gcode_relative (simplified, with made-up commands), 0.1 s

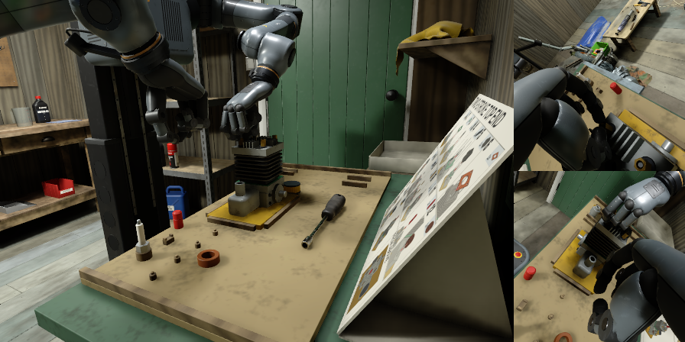R 464 -290 215, 0 0 -100, -5 100 0, 0, tips 17 35 107, 25 57 109, 6 44 75, -13 40 67. L 430 -63 178, 0 0 -100, 31 95 0, 0, tips 18 -36 108, 25 -56 109, 6 -45 64, -13 -42 56. Base. Camera 848 -650 301, -53 81 -26, 84 54 -5

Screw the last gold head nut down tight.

T2 G91 G1 X-0.1 Y-0.4 Z0.1 A0.0 B0.2 C-1.9 S0.0
